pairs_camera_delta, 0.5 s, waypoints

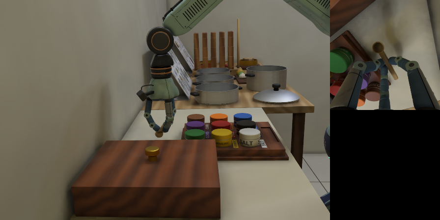R -3 51 962, 5 96 27, -40 -23 89, 8, tips 0 -9 145, 15 9 147, -8 2 143. Base. Camera 367, -6 -96 -27

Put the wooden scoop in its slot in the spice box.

position x=+34 y=-27 z=-10 rotation rx=-0.9 ry=-20.3 rz=-5.7 grip=-8 thumb thumb_x=+1 thumb_y=+5 thumb_z=-3 index index_x=-14 index_y=-13 index_z=-9 middle middle_x=+7 middle_y=+4 middle_z=-2 | base forward=+0 left=+0 turn_left=+0.0
